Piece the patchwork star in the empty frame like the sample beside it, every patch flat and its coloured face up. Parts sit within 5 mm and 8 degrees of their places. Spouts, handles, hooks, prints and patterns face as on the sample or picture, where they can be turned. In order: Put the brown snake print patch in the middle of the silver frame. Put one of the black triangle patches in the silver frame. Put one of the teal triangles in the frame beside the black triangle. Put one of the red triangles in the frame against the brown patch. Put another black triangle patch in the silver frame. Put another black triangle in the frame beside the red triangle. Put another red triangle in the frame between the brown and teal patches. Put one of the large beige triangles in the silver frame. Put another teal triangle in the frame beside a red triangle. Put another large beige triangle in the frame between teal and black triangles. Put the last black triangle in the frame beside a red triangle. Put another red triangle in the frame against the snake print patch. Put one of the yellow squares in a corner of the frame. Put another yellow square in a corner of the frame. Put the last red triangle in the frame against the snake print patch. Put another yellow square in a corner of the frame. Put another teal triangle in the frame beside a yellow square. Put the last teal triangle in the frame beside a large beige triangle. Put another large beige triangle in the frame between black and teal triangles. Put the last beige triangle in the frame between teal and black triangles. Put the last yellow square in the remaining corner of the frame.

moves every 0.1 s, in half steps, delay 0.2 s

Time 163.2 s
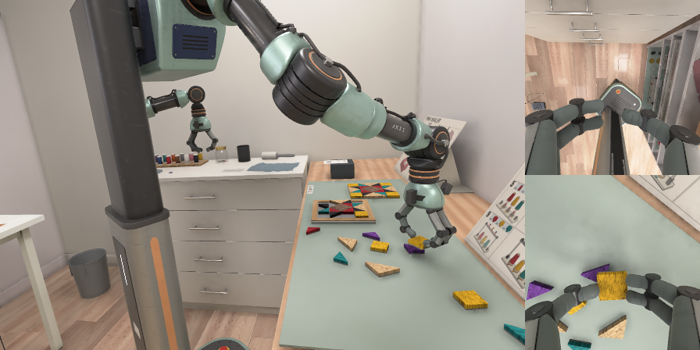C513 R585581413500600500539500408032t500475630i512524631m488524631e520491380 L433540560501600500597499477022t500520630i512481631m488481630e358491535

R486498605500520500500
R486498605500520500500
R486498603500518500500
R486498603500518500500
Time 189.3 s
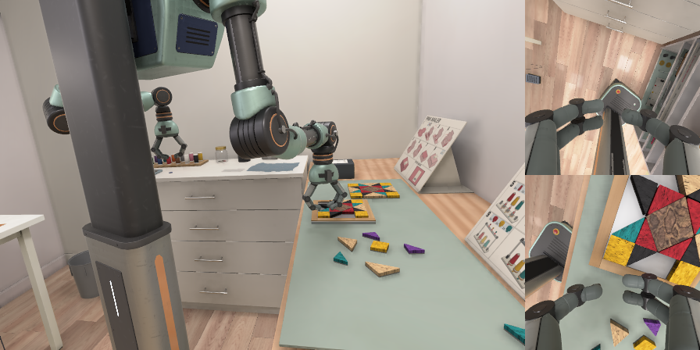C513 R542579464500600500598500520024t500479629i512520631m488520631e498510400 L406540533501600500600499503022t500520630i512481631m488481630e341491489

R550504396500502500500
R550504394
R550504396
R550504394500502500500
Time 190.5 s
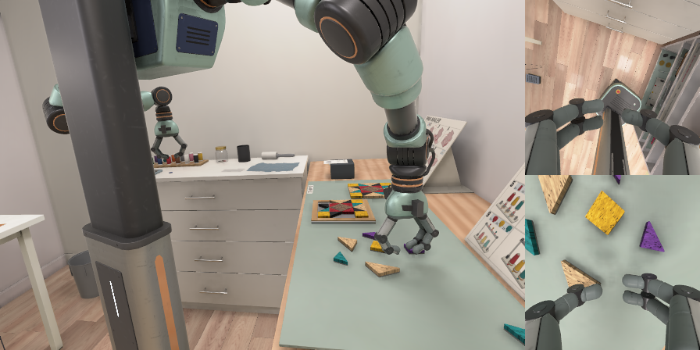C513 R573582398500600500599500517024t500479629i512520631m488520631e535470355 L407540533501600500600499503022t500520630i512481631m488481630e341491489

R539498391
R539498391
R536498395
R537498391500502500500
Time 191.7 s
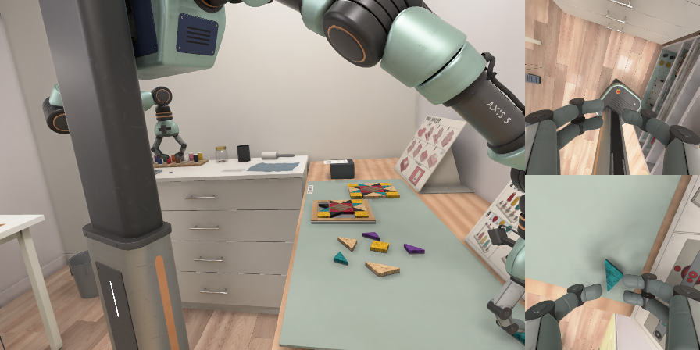C513 R593585345500600501599500515024t500479629i512520631m488520631e538471359 L407540533501600500600499503022t500520630i512481631m488481630e341491489

hold
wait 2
R498496502
R498496504
hold
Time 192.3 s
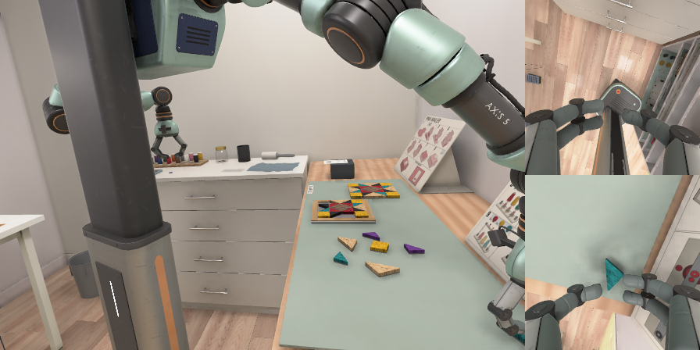C513 R593585344500600500599500515024t500479629i512520631m488520631e537471359 L407540533501600500600499503022t500520630i512481631m488481630e341491489

hold
hold
R499504508
R499508512
R499510510
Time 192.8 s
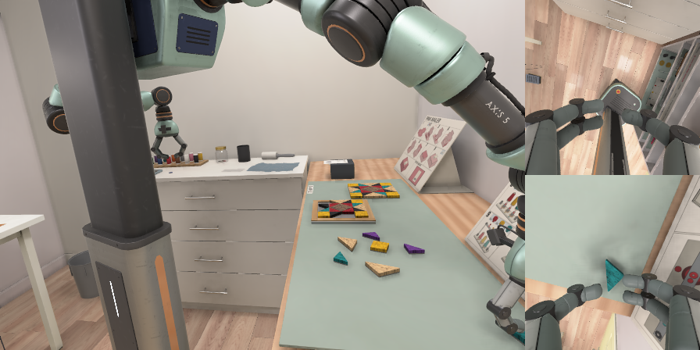C513 R592585345500600500599500515024t500479629i512520631m488520631e537471358 L407540533501600500600499503022t500520630i512481631m488481630e341491489

R498510504
R498514502
R498516500t500504500i500496500m500496500
Rt500505500i500495500m500495500
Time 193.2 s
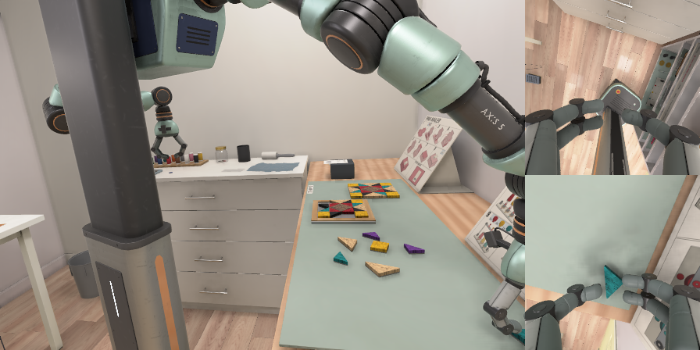C513 R593587347500600501599500515024t500479629i512520631m488520631e537473360 L407540533501600500600499503022t500520630i512481631m488481630e341491489

Ri500495500m500495500
Rt500503501i500495500m500495500
Ri500495500m500495500
Rt500499500i500499500m500499500
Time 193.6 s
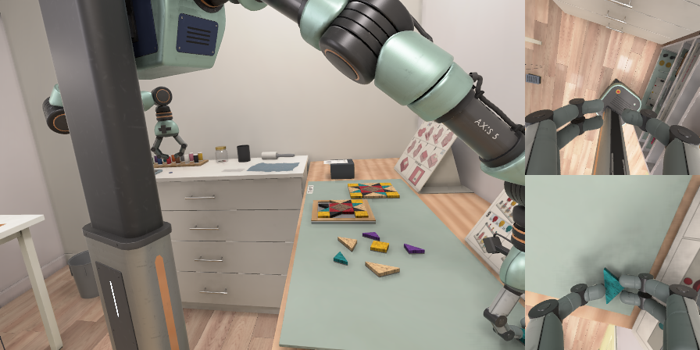C513 R593589347500600500599500515015t500483629i512516631m488516631e537476363 L407540533501600500600499503022t500520630i512481631m488481630e341491489

Rt500501498i500498498m500498498
Rt500503496i500497497m500497497
R498496500t500505497
R498492500
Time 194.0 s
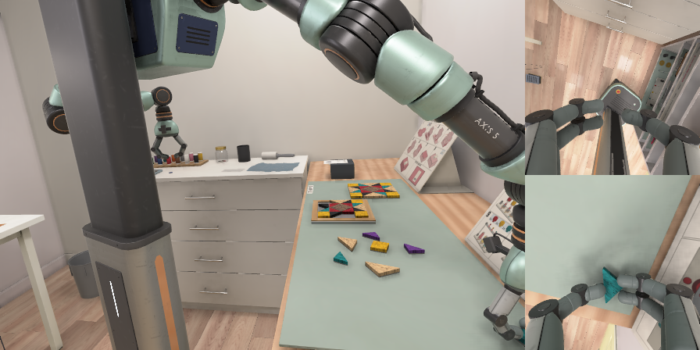C513 R593589347500600500599500515014t500483630i512514631m488514631e537476363 L407540533501600500600499503022t500520630i512481631m488481630e341491489

R500486500t500506498i500496499m500496499
R500480502498498498500
R497474508498494498500
R494472518500492500500
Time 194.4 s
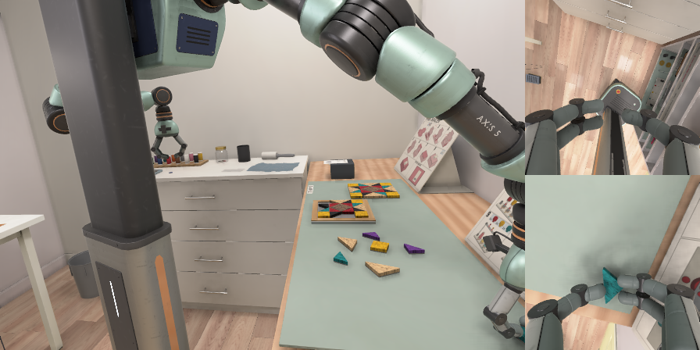C513 R592588346500600500599500515014t500483629i512514630m488514630e537475361 L407540533501600500600499503022t500520630i512481631m488481630e341491489

R491474533502492500500
R487476551502492500500
R481486571500492500500
R480492586500492500500
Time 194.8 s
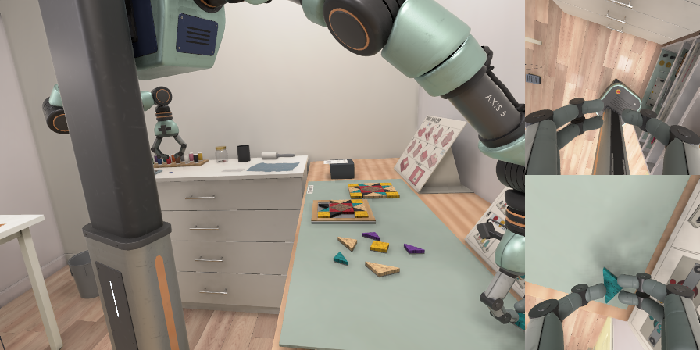C513 R592583350501600500598499520014t500483630i512514631m488514631e538466356 L407540533501600500600499503022t500520630i512481631m488481630e341491489

R477496596500492500500
R474498600500492502500
R476498600502492502500
R476498600502492500500
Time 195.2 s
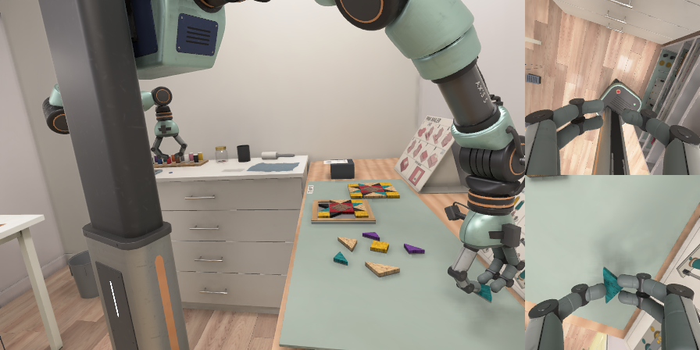C513 R588581364501600500597499525014t500483630i512514631m488514631e540460354 L407540533501600500600499503022t500520630i512481631m488481630e341491489

R476498604500490500500
R476498602500492500500
R476498600500492500500
R474498600500492500500
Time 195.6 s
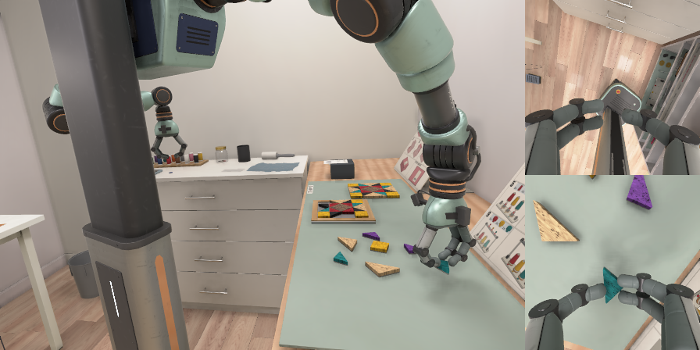C513 R583581388500600500595500532014t500483630i512514631m488514631e539465356 L407540533501600500600499503022t500520630i512481631m488481630e341491489

R474498600502492500500
R476498600502492500500
R476500600500492500500
R474500600500492500500
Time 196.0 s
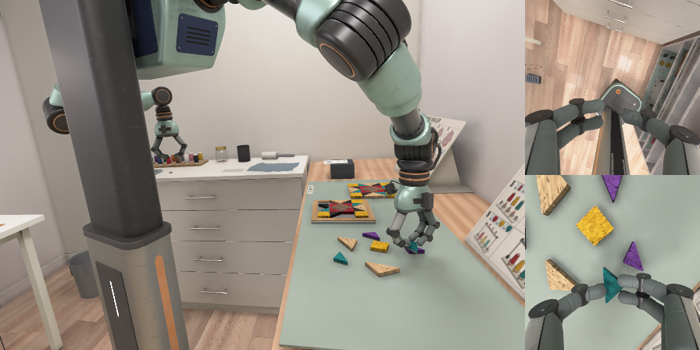C513 R578581410500600500593500537014t500484630i512514631m488514631e535477361 L407540533501600500600499503022t500520630i512481631m488481630e341491489

R474498602500492500500
R474498602500490498500
R476498598500490498500
R474498602500492500500
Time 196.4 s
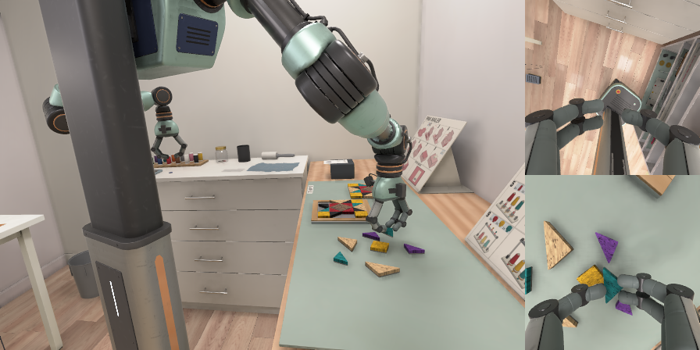C513 R574581428500600500591500542014t500484630i512514631m488514631e528492373 L407540533501600500600499503022t500520630i512481631m488481630e341491489

R476498598500492500500
R476500598500492500500
R477500594500492500500
R478500586500492500500
